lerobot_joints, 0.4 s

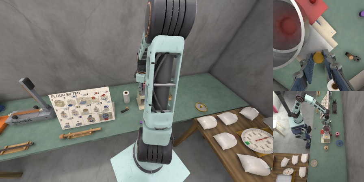R joints 36 23 9 112 -5 45 114, 419 -213 182, 1 0 -100, -66 75 0, 24. Torso joints 371. Base. Camera -12 94 728, 59 -36 -73, -52 -85 0
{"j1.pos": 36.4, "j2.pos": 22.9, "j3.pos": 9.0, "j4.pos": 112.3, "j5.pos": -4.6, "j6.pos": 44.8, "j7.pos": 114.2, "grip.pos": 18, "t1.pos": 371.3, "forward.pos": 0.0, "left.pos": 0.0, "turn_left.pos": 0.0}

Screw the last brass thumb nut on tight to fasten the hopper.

{"j1.pos": 27.9, "j2.pos": 22.7, "j3.pos": -1.3, "j4.pos": 112.3, "j5.pos": 1.4, "j6.pos": 44.7, "j7.pos": 156.2, "grip.pos": 11, "t1.pos": 371.2, "forward.pos": 0.0, "left.pos": 0.0, "turn_left.pos": 0.0}
